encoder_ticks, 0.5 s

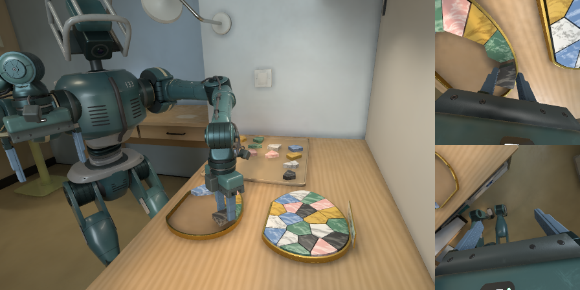R joints 114 66 -90 124 -69 102 -119, 340 -257 229, 0 0 -100, 0 -100 0, 110. L joints 92 8 -106 59 100 -78 125, 567 46 47, 0 0 -100, 97 -24 0, 39. Torso joints 330. Base. Camera 980 -355 444, -68 64 -35, 70 71 -7
3347,2794,1026,3463,1265,3213,696,110,3099,2142,846,2717,3186,1155,3475,39,330,0,0,2048

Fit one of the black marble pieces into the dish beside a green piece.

3347,2795,1026,3463,1265,3213,696,110,3078,2138,843,2703,3173,1172,3472,36,330,0,0,2048
